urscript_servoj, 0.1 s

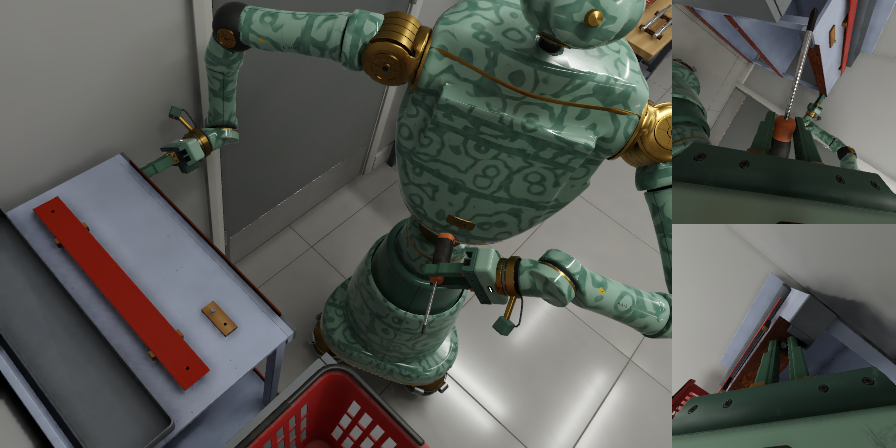R joints 1 83 -83 82 -32 -105 75, 252 -674 908, 90 -44 0, -33 -67 -67, 13. L joints 58 37 -69 126 92 -61 97, 334 -34 1036, -4 -80 -60, 7 -60 80, 26. Torso joints 379. Base. Camera 870 -166 1838, -58 -7 -81, -31 94 14
servoj([0.0120, 1.4569, -1.4415, 1.4384, -0.5507, -1.8373, 1.3045]) # right
rq_move(225) # right
servoj([1.0045, 0.6418, -1.2091, 2.2000, 1.6119, -1.0584, 1.6899]) # left
rq_move(195) # left
set_torso([0.379])
set_base([0.000, 0.000, 0.0000])

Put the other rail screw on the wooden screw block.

servoj([0.0153, 1.4569, -1.4403, 1.4354, -0.5546, -1.8293, 1.3016]) # right
servoj([1.0051, 0.6410, -1.2090, 2.1984, 1.6133, -1.0586, 1.6892]) # left
rq_move(255) # left
set_base([0.000, 0.000, 0.0002])
